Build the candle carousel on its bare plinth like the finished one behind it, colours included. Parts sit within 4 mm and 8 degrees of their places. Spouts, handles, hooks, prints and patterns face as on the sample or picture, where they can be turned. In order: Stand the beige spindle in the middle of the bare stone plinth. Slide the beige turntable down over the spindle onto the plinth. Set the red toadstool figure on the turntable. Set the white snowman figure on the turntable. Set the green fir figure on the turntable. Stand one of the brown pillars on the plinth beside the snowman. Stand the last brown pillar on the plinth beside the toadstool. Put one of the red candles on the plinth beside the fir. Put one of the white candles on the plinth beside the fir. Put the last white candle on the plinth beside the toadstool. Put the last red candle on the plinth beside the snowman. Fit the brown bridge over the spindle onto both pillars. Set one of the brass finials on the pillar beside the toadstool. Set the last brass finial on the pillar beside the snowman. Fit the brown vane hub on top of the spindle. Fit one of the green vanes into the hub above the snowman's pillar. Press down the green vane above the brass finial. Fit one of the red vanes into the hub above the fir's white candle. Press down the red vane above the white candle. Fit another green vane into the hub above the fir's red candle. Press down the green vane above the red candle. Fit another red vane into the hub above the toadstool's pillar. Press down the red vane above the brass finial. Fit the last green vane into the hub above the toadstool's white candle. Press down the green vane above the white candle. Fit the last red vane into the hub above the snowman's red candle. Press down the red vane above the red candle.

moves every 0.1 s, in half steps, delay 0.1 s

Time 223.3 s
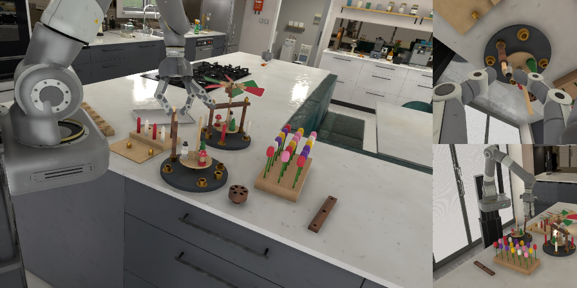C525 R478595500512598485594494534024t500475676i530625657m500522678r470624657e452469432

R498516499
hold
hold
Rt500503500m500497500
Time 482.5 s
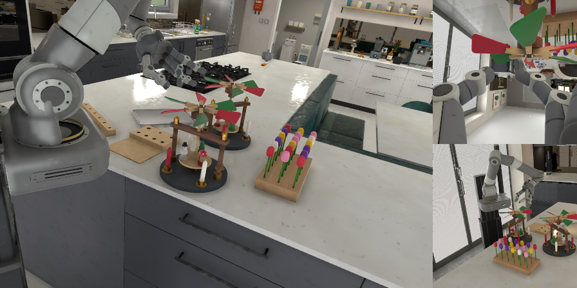C525 R476566485551559437578500563031t500472675i530618662m500526678r470623659e464480443

R552488481503562502500i500507493e510506504
R554490482504562500500i500503497e510508504
R552492481503562499500i500502498e511510505
R555496480502564501500i500504496e512512508
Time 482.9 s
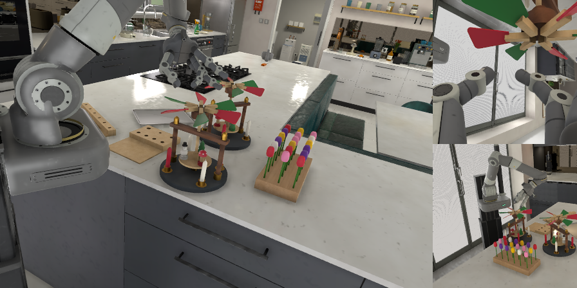C525 R485564481520561423597500525031t500472675i530622660m500526678r470623659e466481444

R556496483504564500500e517514506
R556498483504562498500i500504496e521516504
R555498480503562499500i500503497e527520503
R556500483503562499500e535526496
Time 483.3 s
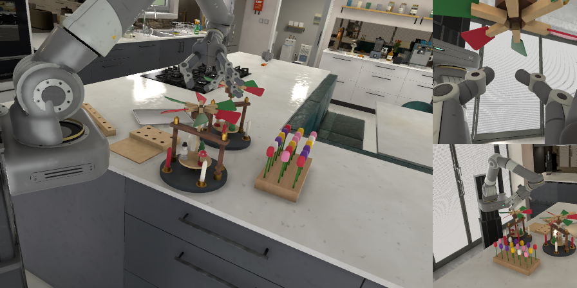C525 R497563477481563425597500476031t500472675i530622659m500526678r470623659e470484445

R558504483504562498500e534526495
R558506483504562498500i500503497
R556506483502562497500
R557510484502562497500
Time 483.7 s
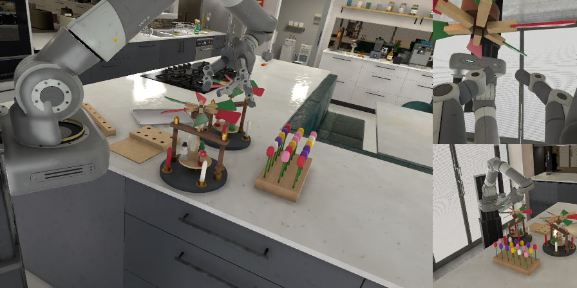C525 R509564474449566444574500433031t500472675i530621660m500526678r470623659e478490444

R559514485502564497500
R561516486502564497500i500503497
R561520486502562497500e547528449
R562530488502560497500
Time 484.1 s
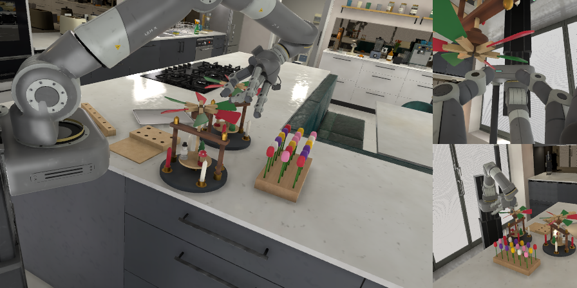C525 R522567472431567475534500406031t500472675i530620661m500526678r470623659e489497437

R564540489502558497500i500503497
R555550495500544496500
R543556499500526496500i500503497
R528552501501512498500i500503497
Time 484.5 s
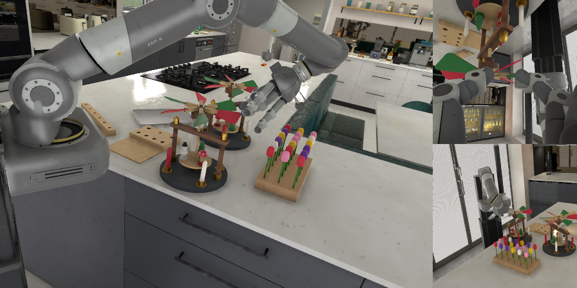C525 R534577470428569502497500400031t500472675i530618662m500526678r470623659e497504429

R512540500i500506494
R502520501
hold
hold
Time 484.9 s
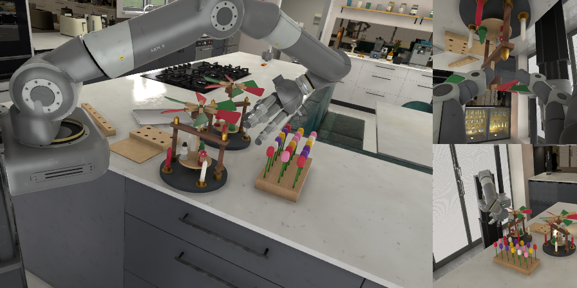C525 R537584471428569505494500400031t500472675i530618662m500526678r470623659e500509429

R500500500
R500502500
R493508500
R485514502
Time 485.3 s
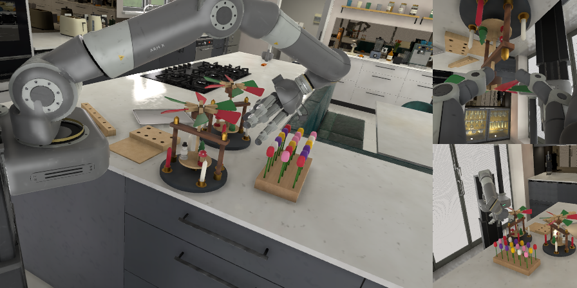C525 R537584471428569505494500400031t500472675i530619662m500526678r470623659e500509430

R476522501
R468530501499500497500
R466532502
R467532503
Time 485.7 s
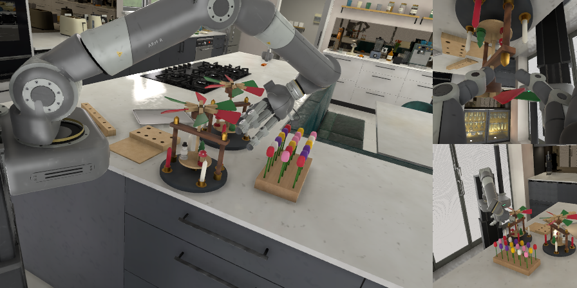C525 R530591471429570505494500400031t500472675i530619662m500526678r470623659e497504430

R468532501
R468532501e494490498
R473524502e495492497
R483516501498498499500e496494500
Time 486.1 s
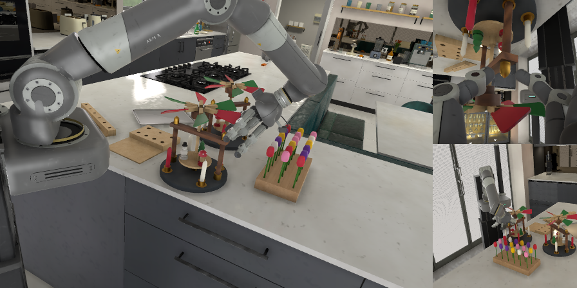C525 R523598472428570505494500400031t500472675i530619662m500526678r470623659e495502430

R492508502e499498502
R497504501500500500500e499498502
hold
Rt500503500m500496500r500502498
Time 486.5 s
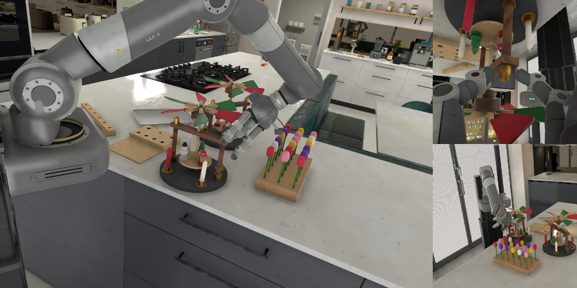C525 R522599472429570504494500400031t500472675i530619662m500526678r470623659e495502430

Rt500504500m500495500
hold
Rt500504500m500495500
Rt500504500m500495500
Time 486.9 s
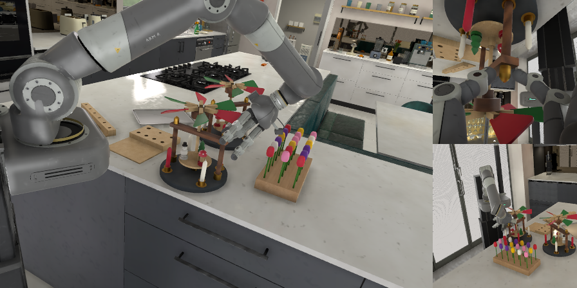C525 R522599472429570504494500400024t500475675i530619662m500522678r470622660e495502430

Rm500495500
Rt500504501m500495500
Rm500500499
Rt500499500m500499499
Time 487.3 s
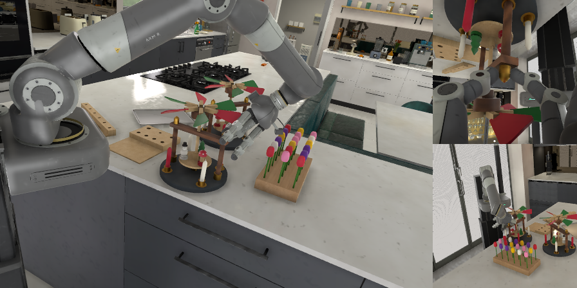C525 R522599472429570504494500400016t500479676i530619662m500518678r470622660e495502430

Rt500502499i500505496m500494498r500502498
Rt500505497i500502499m500488496r500498501
Rt500508497i500497503m500486495r500494505
Ri500492506r500492506
Ri500492506r500494504
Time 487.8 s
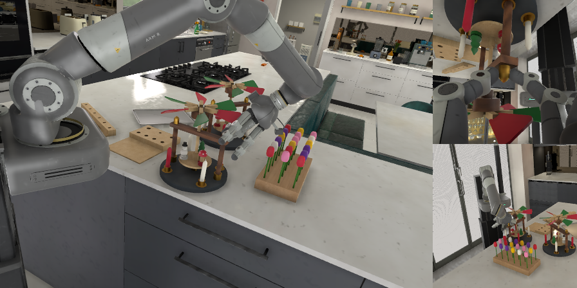C525 R522599472429570504494500400014t500479675i530620661m500516677r470617664e495502430

Ri500493505r500496503
Rr500499501
Ri500499500
hold
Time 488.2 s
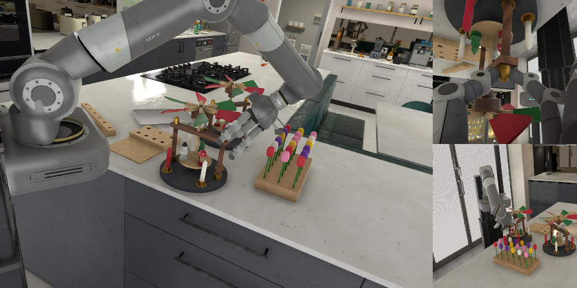C525 R522599472429570504494500400014t500479675i530606671m500516677r470608670e495502430

R498500499
R498500496
R498498496
R498500496t500506498i500505497m500491497
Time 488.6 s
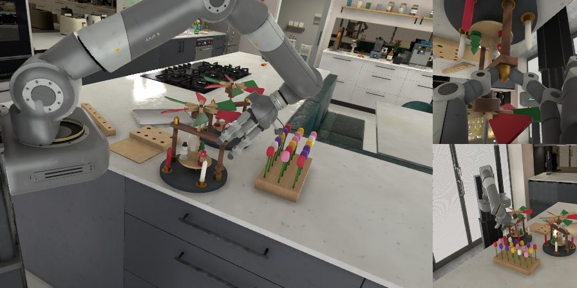C525 R522599471429570504494500400013t500479675i530602674m500516677r470608670e495501430

R498500496t500502499i500502499m500497499
Rt500499500i500501500m500501500
Rt500498500m500502500
Rt500497500m500503500
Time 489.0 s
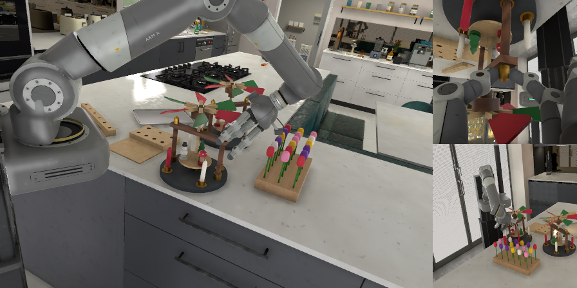C525 R522599471429570504494500400015t500478676i530603674m500517678r470608670e494501430

R500500500t500496500i500499501m500504500
Rt500493500i500511493m500508500r500508494
Rt500495500i500516489r500512491
Rt500497500i500513491r500511491
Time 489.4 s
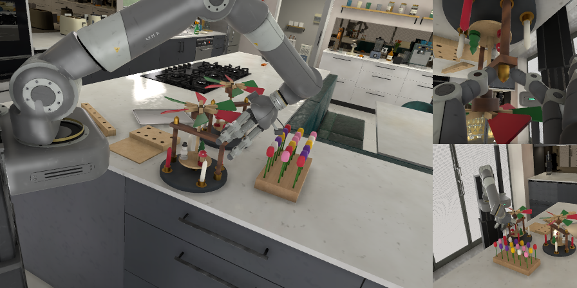C525 R522599471429570504494500400027t500473676i530607671m500523678r470612668e495501430

Rm500503500r500508493
Ri500506495r500505496
Ri500505495r500506494
Ri500505496r500505496
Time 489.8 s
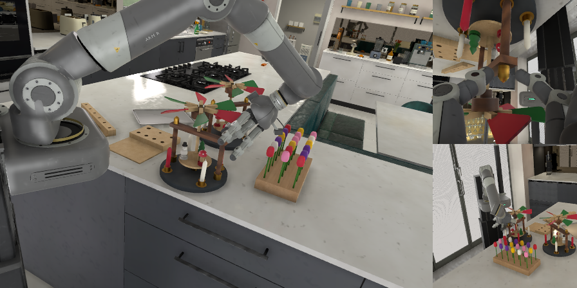C525 R522599471429570504494500400032t500471676i530617664m500526678r470618663e495501430

Ri500505496r500505496
Ri500508493
R500498500i500505495
R507490500
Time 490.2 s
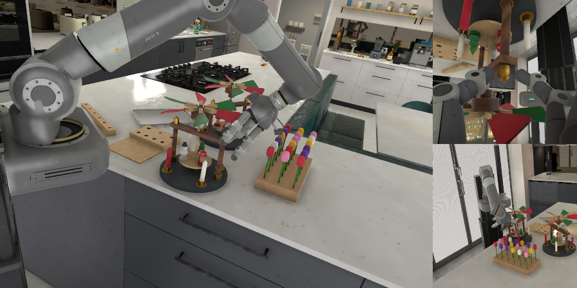C525 R522599471429570504494500400032t500471676i530622659m500527678r470623659e495501430

R520482498
R533470497
R543458496
R546454498
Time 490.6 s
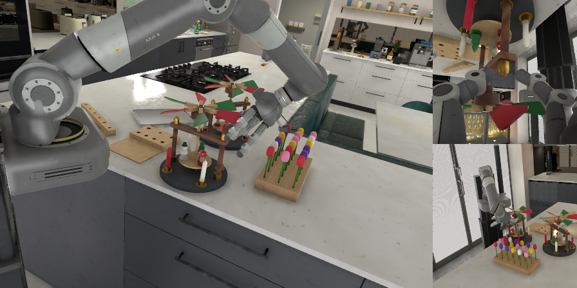C525 R526595471429570504494500400032t500471676i530624657m500527678r470624657e495502430

R546456498
R536466499
R524476499
R510488499
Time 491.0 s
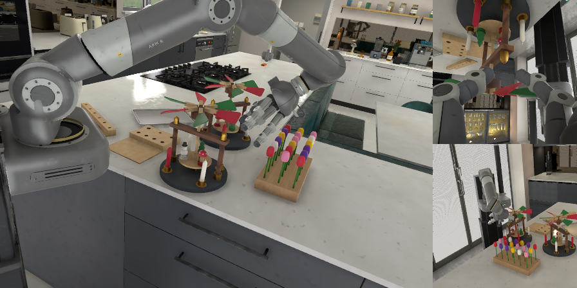C525 R536585470429570504494500400032t500471676i530625657m500527678r470624657e499507429

hold
hold
Rm500500501
Rt500491503i500495504m500509503r500496503
Rt500470507i500485512m500529506r500485511
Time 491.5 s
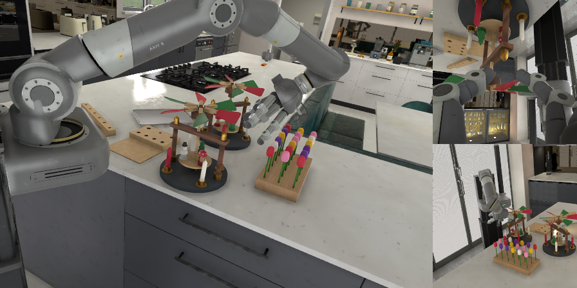C525 R537584470429570504494500400033t500471676i530625657m500527678r470624657e499508429

Rt500450504i500474518m500544503r500476516
Rt500446497i500471517m500552497r500472516
Rt500461494i500479511m500537495r500479511
Rm500521495
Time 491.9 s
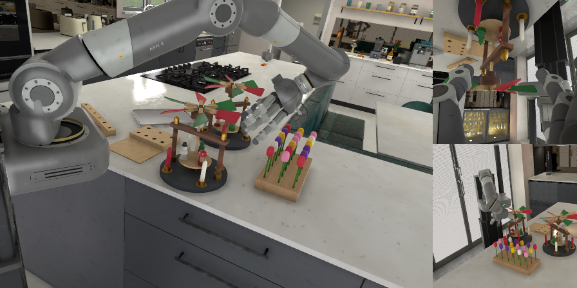C525 R537584470429570504494500400132t500422681i530597675m500578682r470598675e499508429

Rt500490497
Rt500496498
R500498500t500502499i500495501m500497500r500495501
R500484500t500511499i500487500m500488500r500487500
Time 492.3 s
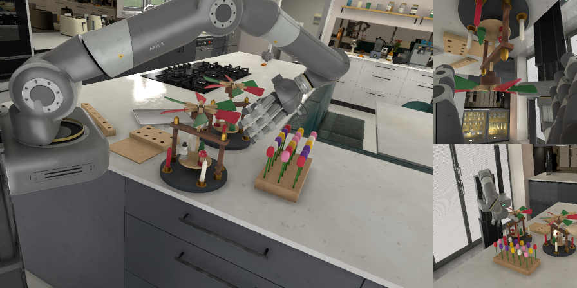C525 R537584470429570504494500400152t500408677i530591678m500590678r470591678e499508429

R497468501499500497500t500511499
R485448505499498490500t500510499i500490499m500490499r500490499
R470434510499498483500t500508499i500489499m500490499r500489499
R454440516498496473500t500507500i500488500m500489500r500488500e426406486
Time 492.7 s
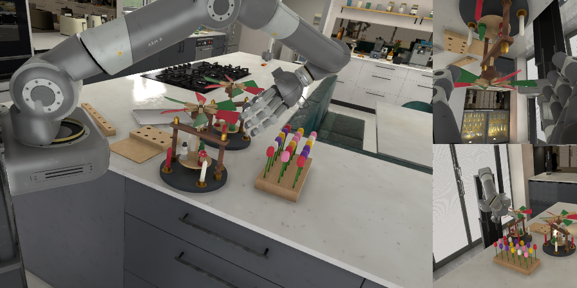C525 R536577471431572503495500400134t500420676i530577678m500577678r470577678e496503429

R445456520498496466500t500506500i500488500m500488500r500488500e406398483
R441468522500496462500t500507500i500487500m500488500r500487500e396404488
R439476525499494461500t500507500i500488500m500488500r500488500e390414490
R440484524499494461500t500508500i500488500m500488500r500488500
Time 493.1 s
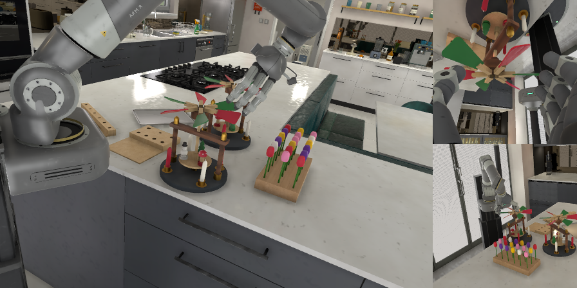C525 R525567475450587502497500400112t500428676i530562678m500563678r470562678e476481427

R440488524500496462500t500509500i500488500m500488500r500488500
R438494522500496462500t500510500i500488500m500488500r500488500
R436500523500494462500t500511500i500488500m500488500r500488500
R435510525501496465500t500511500i500488500m500488500r500488500
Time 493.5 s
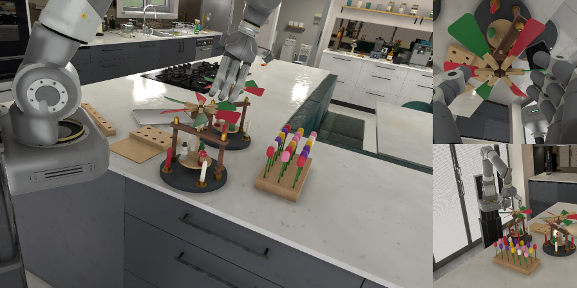C525 R512565480477597500501500400089t500437676i530548678m500549678r470548678e453467423

R438520522500496469500t500511500i500488500m500488500r500488500
R459526516500496481500t500510500i500489500m500488500r500489500
R479526510501498491500t500511500i500495500m500495500r500495500
R493516503t500512500i500496500m500495500r500496500
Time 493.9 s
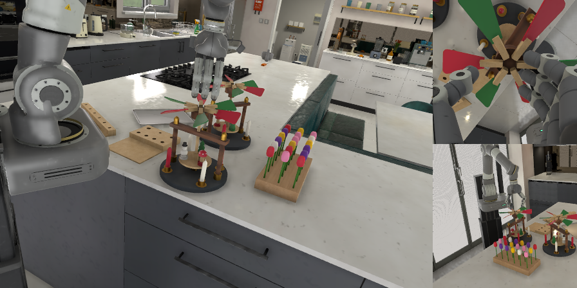C525 R499569485499600500504500400063t500449676i530534678m500535678r470534678e437462419

R498504499t500512500
Rt500513499m500498500r500499500
Rt500504499i500497500m500497500r500498500
Rt500512497i500493499m500493499r500493499
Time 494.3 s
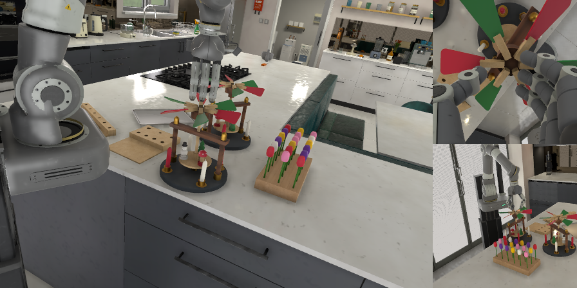C525 R498571485500600500504500400045t500462676i530530678m500530678r470530678e436462419

Rt500503500i500499500m500499500r500499500
R500500500t500512498i500496499m500496499r500495499
Rt500499501i500504500m500504500r500504500
hold
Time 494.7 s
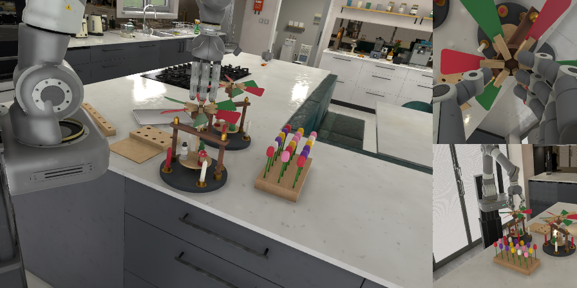C525 R498571485500600500504500400034t500470675i530526677m500527678r470527678e436462419

Ri500504501r500504501
hold
hold
R500510500
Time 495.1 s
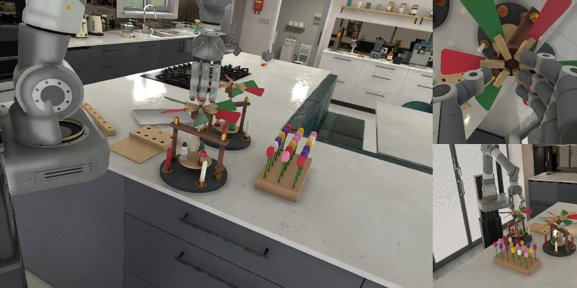C525 R499571485500600500504500400038t500468676i530530678m500530678r470530678e437462419

R499522497
R499524497
R500520500
R500514500
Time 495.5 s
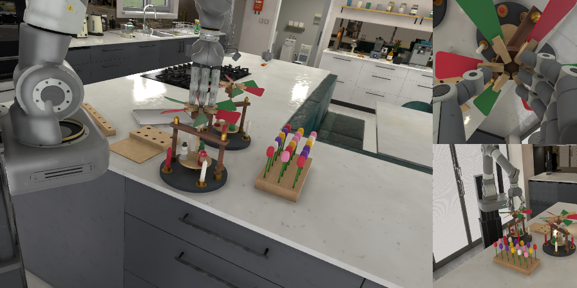C525 R499575485500600500504500400039t500468676i530530678m500530678r470530678e438462420

R502510501
R503508499
R504510500
hold
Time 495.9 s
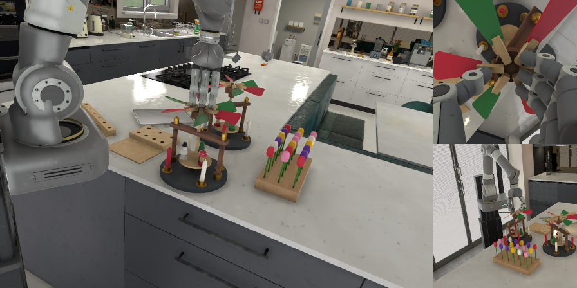C525 R499576485501600500504500400039t500467676i530530678m500530678r470530678e439462421

hold
Rm500500501
hold
Rt500501501
Rr500501501
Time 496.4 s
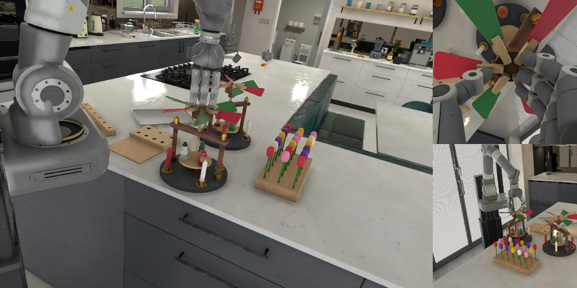C525 R499576485501600500504500400039t500467676i530530678m500530678r470529678e439463421

hold
R500510500502500501500i500501501m500501501
Rt500501500
R501508498
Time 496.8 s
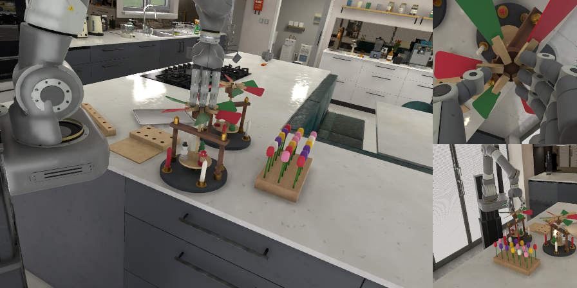C525 R499576485500600500504500400039t500468676i530530678m500530678r470530678e439463421

R499506497r500501500
R500504500
R500502500t500501499i500501500r500501500
R500498500
R500492500
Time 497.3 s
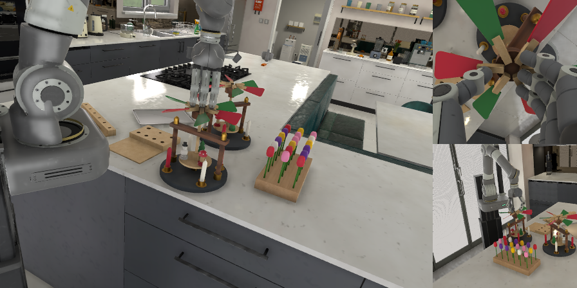C525 R499576485500600500504500400038t500469676i530531678m500530679r470530678e439462420

R500482500t500499500r500499500
R501474498i500499500m500500499
R501482498m500499499
hold
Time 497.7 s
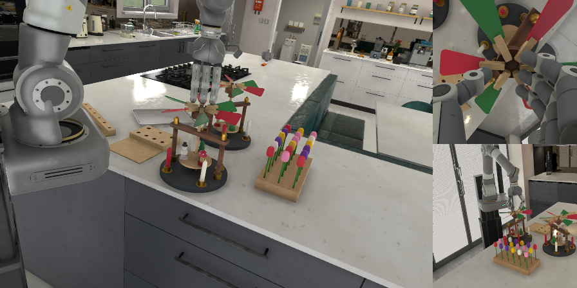C525 R499572485500600501504501400038t500468676i530530678m500530678r470530678e437462419

hold
R499490502
R498478499t500496500i500504500m500504500r500504500
R498458499t500487500i500512500m500513500r500513500
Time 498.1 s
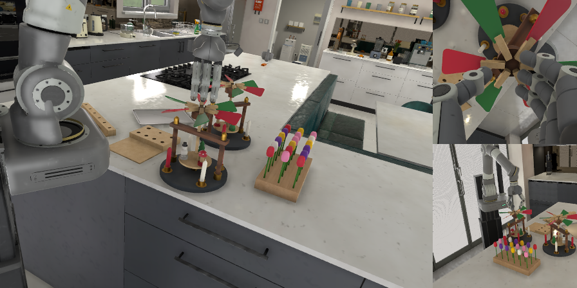C525 R499570485500600501504501400038t500468676i530530678m500530678r470530678e437462419

R500442500t500479500i500520500m500520500r500521500
R502432501t500474500i500525500m500525500r500525500
R501436498t500472500i500527500m500527500r500527500
R500454500t500473500i500527500m500528500r500526500
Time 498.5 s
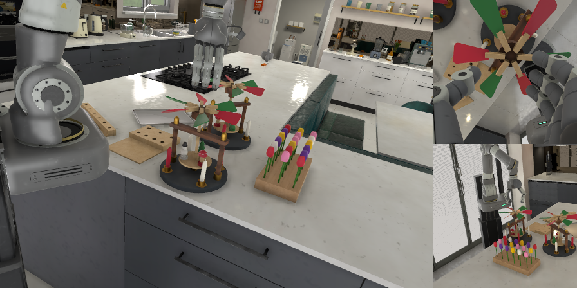C525 R499557485500600501504501400083t500447676i530552679m500553678r470553679e433461417

R500472500t500471500i500522500m500527500r500525500
R500488500t500475501i500521500m500520501r500519501
Rt500484500m500511500r500511500
Ri500510499m500508499r500510499
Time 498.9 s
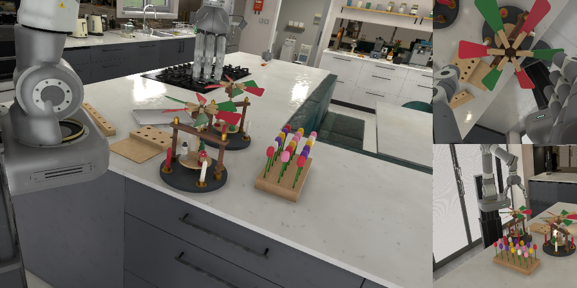C525 R499552485500600501504501400150t500412677i530585679m500586679r470584679e431461416

Rt500495498i500506499
R500500500
hold
hold
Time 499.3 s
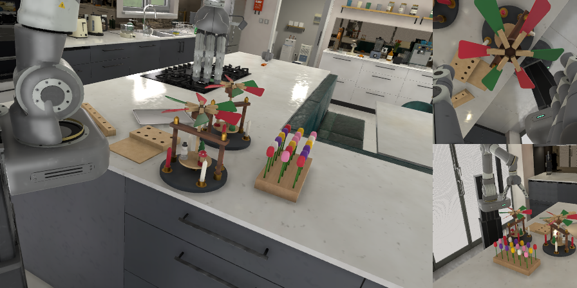C525 R499552485500600501504501400152t500409676i530591678m500590678r470591678e432461416

Rt500499500
hold
hold
hold
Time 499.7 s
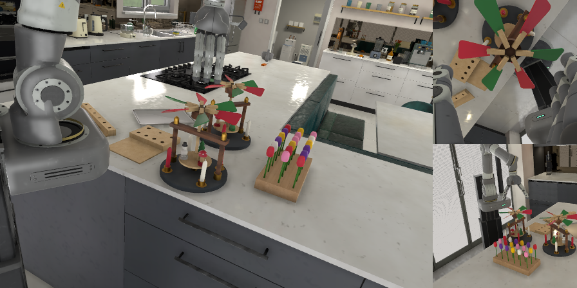C525 R499552485500600501504501400152t500407676i530591678m500590678r470591678e432461416

hold
hold
hold
hold
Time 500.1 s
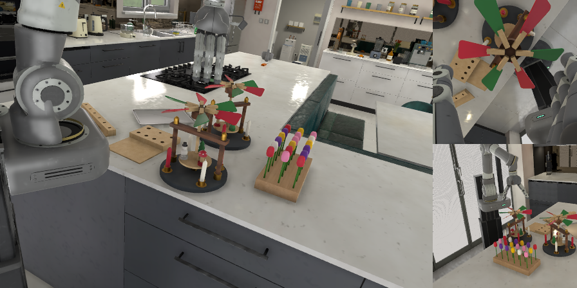C525 R499552485500600501504501400152t500407676i530591678m500590678r470591678e432461416

done
